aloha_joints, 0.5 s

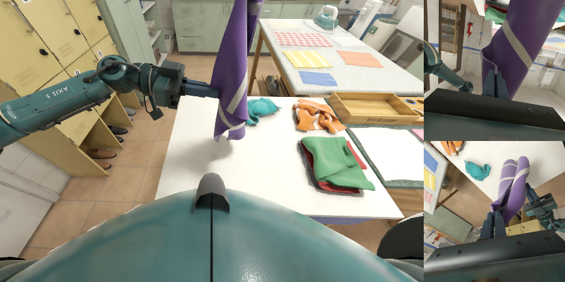R joints 133 25 -85 88 -74 100 9, 448 -73 1318, 43 4 -90, -77 54 -34, 4. L joints 69 48 -69 111 -41 38 -61, 417 -4 1123, -4 -99 -17, 100 -4 0, 3. Torso joints 411. Base. Head 0 52. Camera 105 0 1332, 62 0 -78, 0 -100 0
[1.200, 0.840, -1.205, 1.942, -0.712, 0.657, -1.064, 0.03, 2.318, 0.429, -1.491, 1.529, -1.284, 1.741, 0.149, 0.04, 0.411, 0.000, 0.000, 0.000, -0.001, 0.901]

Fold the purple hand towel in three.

[1.349, 0.872, -1.222, 1.844, -0.753, 0.828, -0.983, 0.00, 2.241, 0.512, -1.459, 1.555, -1.303, 1.646, 0.011, 0.00, 0.411, 0.000, 0.000, 0.000, -0.001, 0.901]
